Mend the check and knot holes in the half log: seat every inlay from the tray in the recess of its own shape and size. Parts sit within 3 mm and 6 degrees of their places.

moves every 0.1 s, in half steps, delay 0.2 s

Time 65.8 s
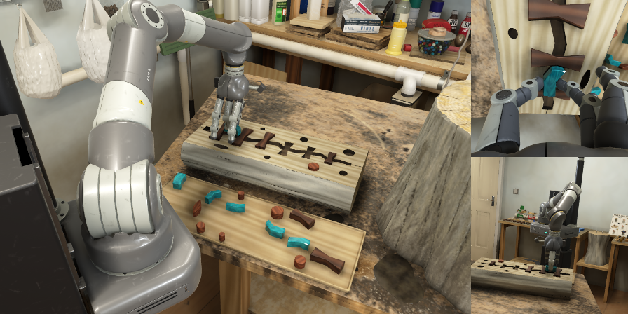C535 R499663531498600494464494407020t500478676i530594676m500521678r470594677e449563457

hold
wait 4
R503496499503500512500
R503494499507500523500
R505500498508500517500
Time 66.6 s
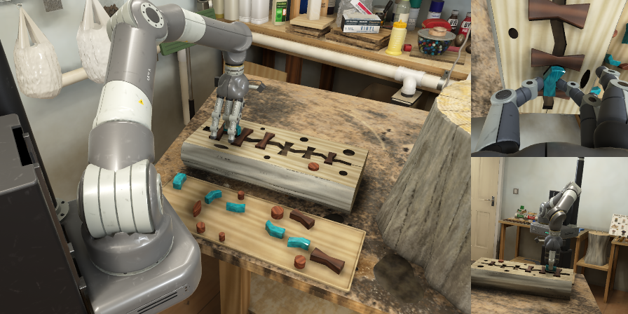C535 R499663531494600495464493407020t500478676i530594676m500521678r470594677e451563457

R503508499
R498506499
R503502499499500497500
R501506498493500486500
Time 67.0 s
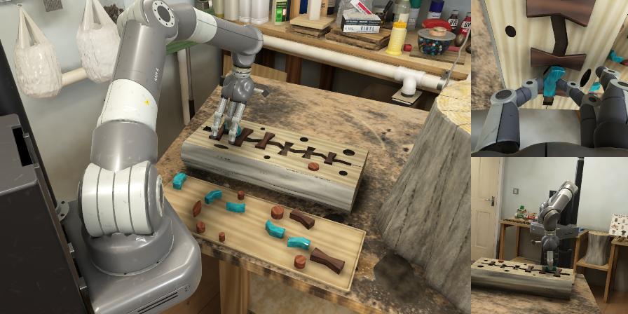C535 R499664531487599498465494407020t500478676i530594676m500521678r470594677e455562456

R493510501489500475500
R492514503
R497514501499500497500
hold
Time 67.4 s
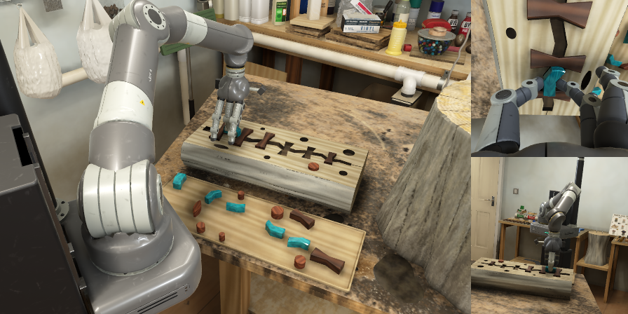C535 R498665531498600493464493407020t500478676i530594676m500521678r470594677e450564457

R503502499502500501500
hold
R500500500
Rt500507498m500490497
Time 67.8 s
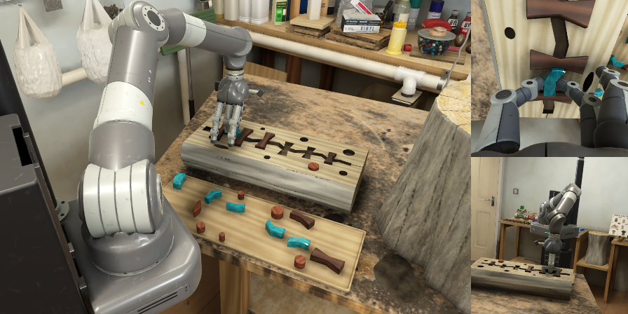C535 R499667531498600494464494407020t500478676i530594676m500521678r470594677e449565457

Rt500502499m500496499
R500502500t500499500m500501500
Rt500498500m500502500
R501500498t500496500m500503500
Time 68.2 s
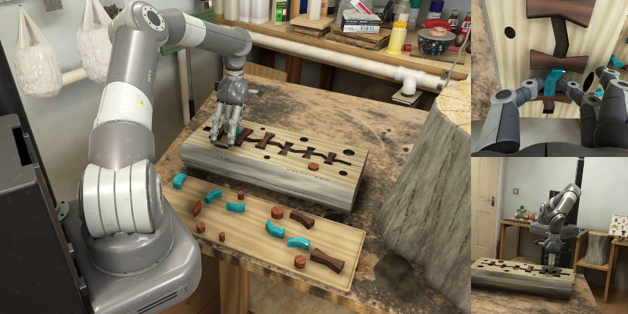C535 R499667531498600494464494407022t500477676i530594676m500522678r470594677e449565458

Rt500495500m500503499
R500496500t500488500i500514493m500509500r500515492
R500482500t500487500i500520489m500508500r500520488
R497468497500496500500t500491500r500521487
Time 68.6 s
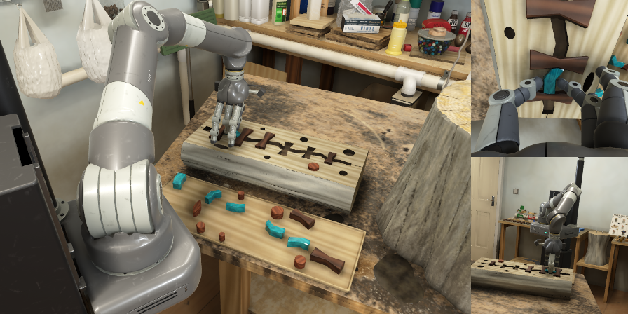C535 R499667531498600494464494407031t500472676i530596675m500527678r470597676e449565457

R479462484500478500500t500497500i500518488r500516489
R459466468500460500500r500512491
R445482457500448500500i500509493r500508494
R438500452500440500500i500504496r500504496
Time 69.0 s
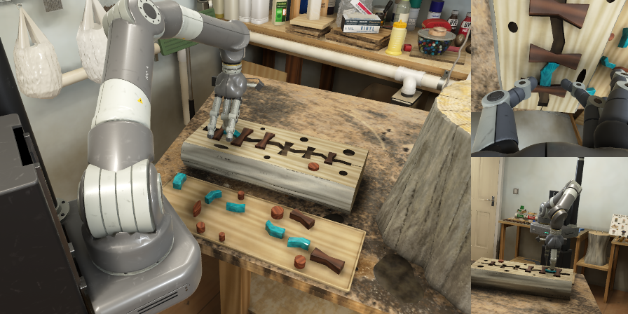C535 R495660528499600494479494402045t500464676i530621661m500533678r470620661e446557453

R439508450500436500500r500502498
R436510451500436500500i500504497r500502498
R435510449500436500500i500503497r500505496
R435508449498438499500i500504496e475460458
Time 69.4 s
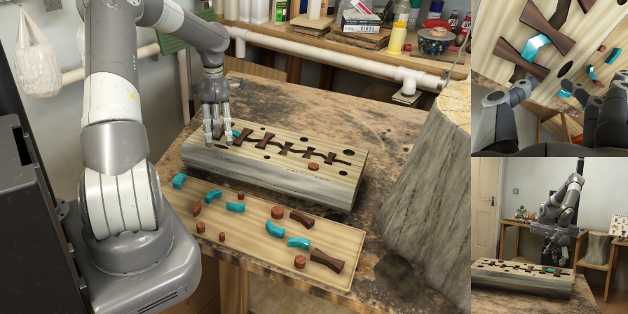C535 R481661517501600495527495404045t500465676i530621660m500533678r470621660e439545443

R437508450498438499500r500503497e479464460
R436512451500438500500i500501499e486466458
R438518452499438502500
R443530452499442502500
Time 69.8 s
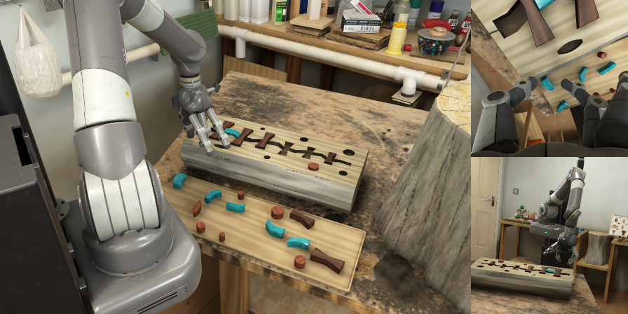C535 R467663506504600497569495428045t500465676i530625657m500533678r470625656e435536434

R454554462500452500500
R466574474500466500500r500499501
R482576487499482502500
R494566495499494502500
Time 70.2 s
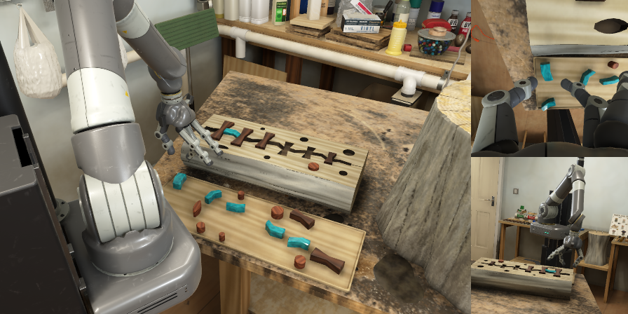C535 R457672498505600498590495456045t500465676i530625657m500533678r470625656e434534431

R499546497
R501528498
R500514500
R500504500
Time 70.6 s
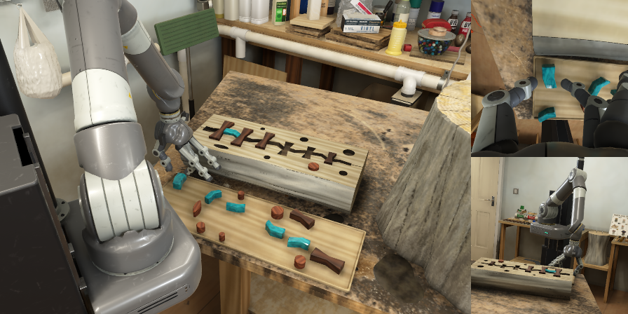C535 R455686497504600498592495461045t500465676i530625657m500533678r470624657e433541438

hold
hold
R500516500t500504500m500495500
R500530500
R500530500t500504500
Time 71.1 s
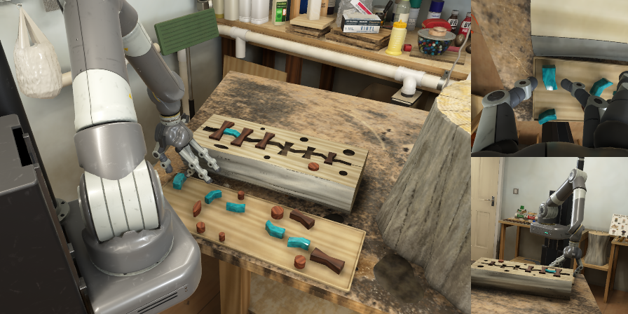C535 R455686497504600498592496461045t500465676i530625657m500533678r470624657e433541438

R500522500t500504500m500495500
R501512498t500504500m500495500
Rt500504500
Rt500504500m500495500
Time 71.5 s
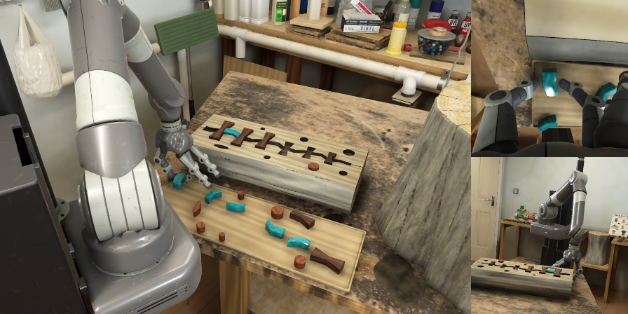C535 R455692497504600498592496461034t500469675i530625657m500527678r470624657e434545442

R501498498t500504500m500495500
R501482498t500504500
R500458500t500500501m500499500
R502424501500498500500t500503499i500497502m500494498r500498502
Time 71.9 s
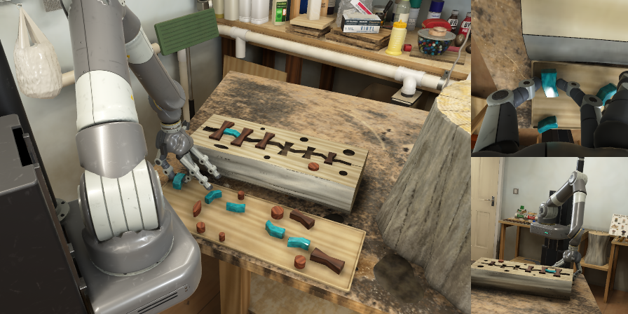C535 R455692497504600498592496461026t500473676i530625657m500522678r470624657e434544441

R504396506500494500500t500507498i500493506m500488496r500493506
R512392521500478500500t500509496i500493506m500485494
R523404537498462499500t500509497i500492506m500487495r500492506
R533434554498446499500t500510497i500492506m500486495r500492506
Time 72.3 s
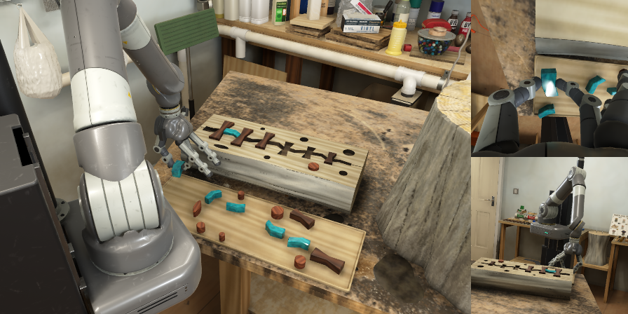C535 R456674498504600499594496465024t500473676i530621660m500521678r470621660e435534431

R538464566500434500500i500492506r500492506
R540482571500428500500i500492505r500492505
R542486572500428500500i500492505r500492505
R543488570500428500500i500492505r500492505
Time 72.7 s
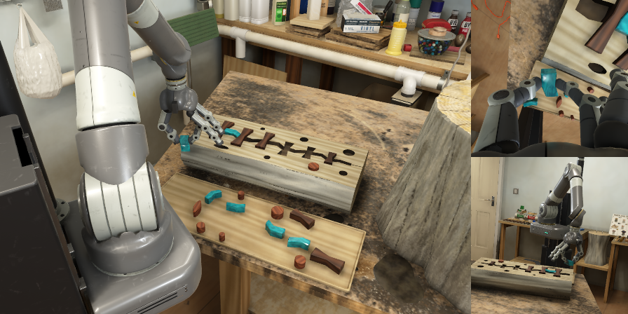C535 R462662509505600501600495502023t500474675i530613666m500520678r470613666e442533431

R541488569500428500500i500492505r500492505
R540488566502430501500i500492504r500493504
R539490564502434501500i500492504
R533500554502444501500
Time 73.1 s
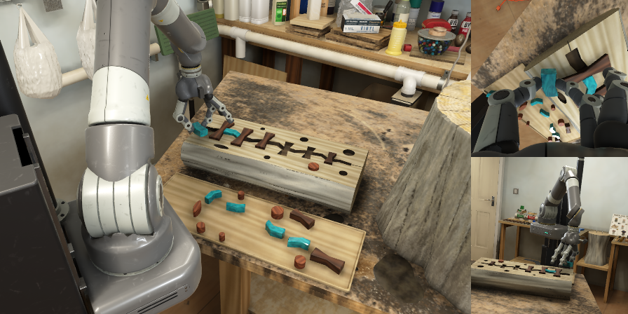C535 R472659526504600502580496560023t500474675i530602673m500520678r470602673e455541441

R525512542500456500500i500496502r500498501
R513520524500474500500
R505522509502490501500
R502514501
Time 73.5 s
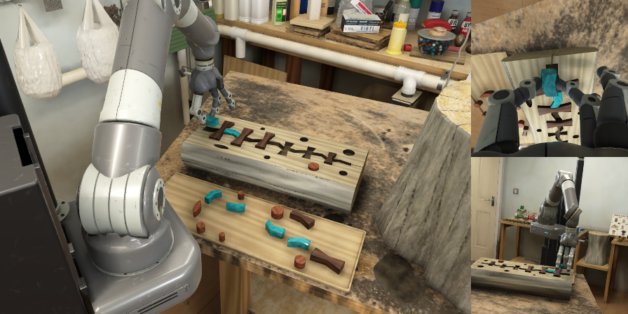C535 R479660537502600503551496586023t500474675i530596676m500520678r470599675e462549447

hold
hold
hold
hold
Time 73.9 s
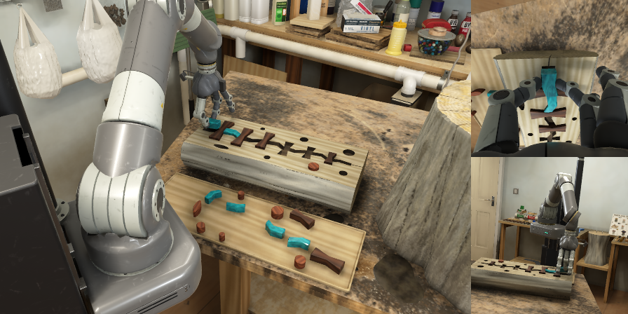C535 R479662538502600504549496587023t500474675i530595676m500520678r470598675e462549448

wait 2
R499500502496500494500
R499500502494500489500
hold
R500500500499500497500
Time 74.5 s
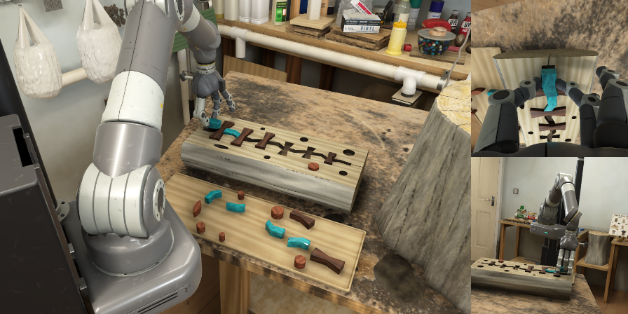C535 R479662538506600502549496587023t500474675i530595676m500520678r470598675e460551449

hold
R500500500
hold
hold
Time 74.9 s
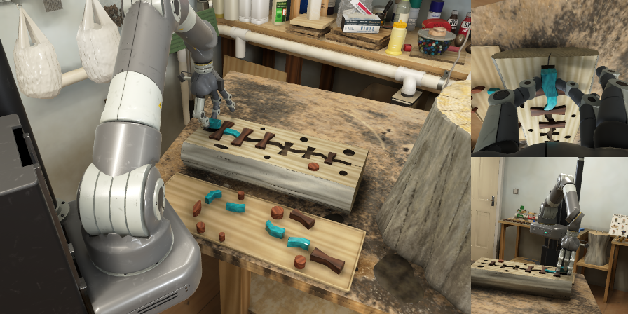C535 R479663538507600501549496587023t500474675i530595676m500520678r470598675e459551449

hold
R497498501494500489500
R495500502488500479500
R492504503491500485500
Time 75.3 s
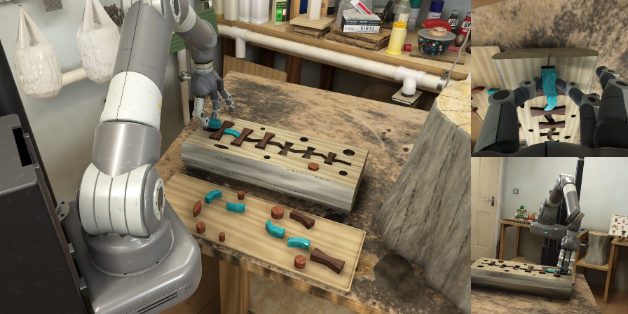C535 R479662538510599500549495587023t500474675i530595676m500520678r470598675e457552450

R497508501
R501504498
R497502501
R500504500508498512500
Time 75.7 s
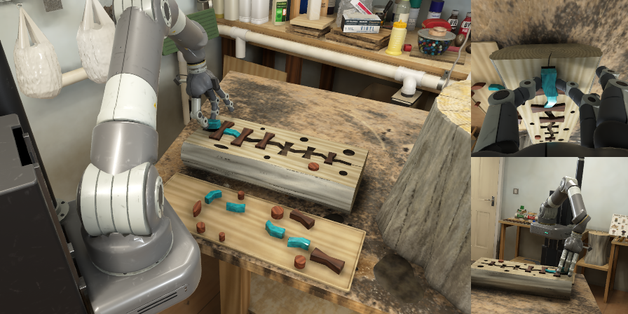C535 R479664538516599496549496587023t500474675i530595676m500520678r470598675e454555452

R506510496513500524500
R511512494
R503514499501500503500
R495510502
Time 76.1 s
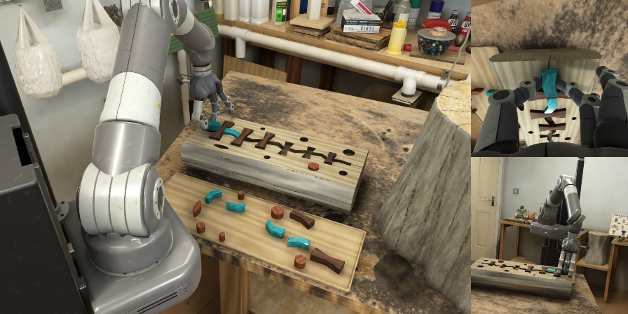C535 R479666538506600502549495587023t500474675i530595676m500520678r470598675e460552450

hold
hold
hold
hold
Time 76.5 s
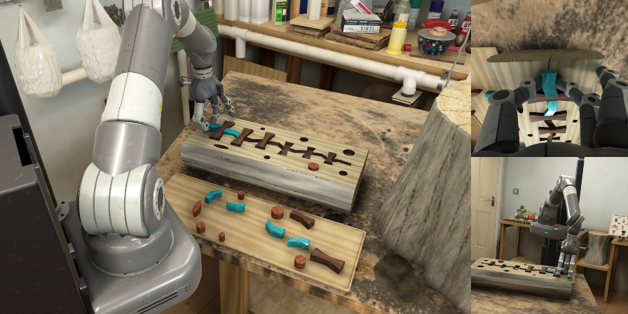C535 R479667538507600501549496587023t500474675i530595676m500520678r470598675e459553451

hold
R500502500t500505499m500493498
Rt500501500m500499500
Rt500498500m500501500
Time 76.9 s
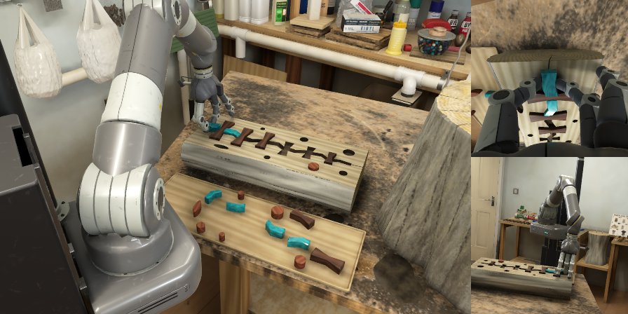C535 R479667538507600501549496587023t500474675i530595676m500520678r470598675e459553451

Rt500497500m500503500
R501500498t500496500m500503500
R501496498t500494500i500508496m500507500r500508496
R501482498t500493500i500517491r500515491
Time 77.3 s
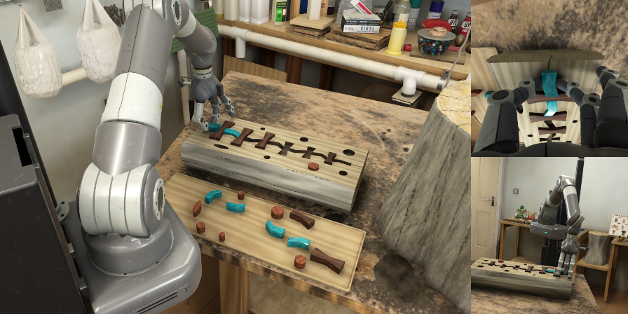C535 R479667538507600501549496587028t500472676i530595676m500523678r470598675e459553451

R496468494500498500500t500497500i500517491r500516490
R484464468500492500500t500500501i500516490r500513491
R469472438502484501500t500501500i500513490r500512491e483436451
R458490413501476503500t500501500i500510492r500510492e483430442
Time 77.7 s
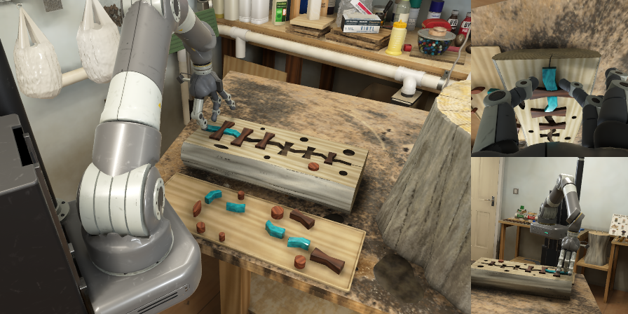C535 R477662535507600501547496588039t500467676i530612667m500529678r470614666e458548447

R452508402501474503500i500508493r500507494
R452518402499474502500i500505496r500504496
R451520401499472502500i500503497
R451520399499472502500r500503497
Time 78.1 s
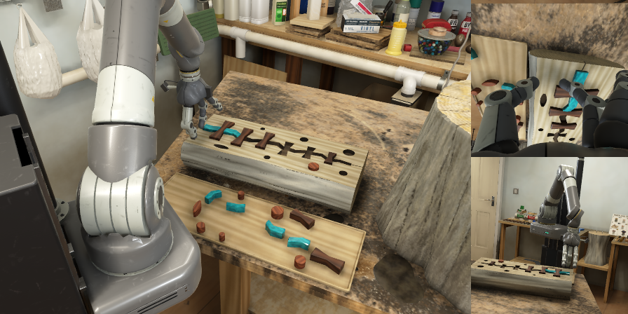C535 R467662515505600504529495596038t500468676i530623658m500529678r470622659e455534434

R451520399499474502500r500503497
R451520401498474504500
R451520401498474504500i500503497
R451520401499474502500i500503497r500503497
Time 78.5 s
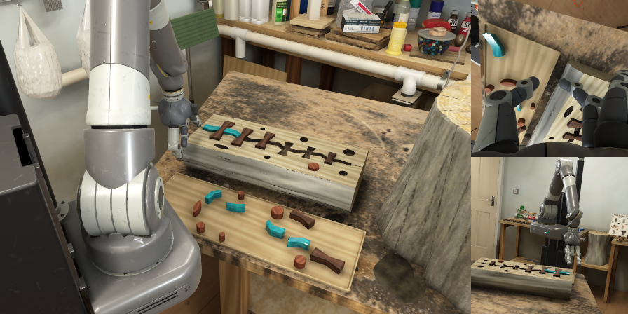C535 R456667493503600505508494600038t500468676i530620661m500529678r470621661e454525422

R452524402499474502500i500503497
R457536410498476504500i500503497
R463548426498480504500i500506494r500503497
R476556452497488501500
